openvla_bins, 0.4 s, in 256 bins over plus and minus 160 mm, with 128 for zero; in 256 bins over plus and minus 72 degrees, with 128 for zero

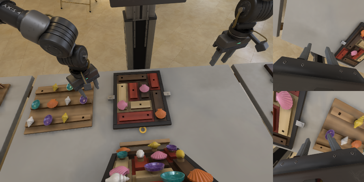R -208 -2 626, 0 55 84, -74 56 -37, 58. L 342 -125 577, -1 54 84, -95 27 -18, 47. Camera 1393, 1 -54 -84

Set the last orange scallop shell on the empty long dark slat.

41 142 119 128 150 162 134 128 128 128 128 128 128 110
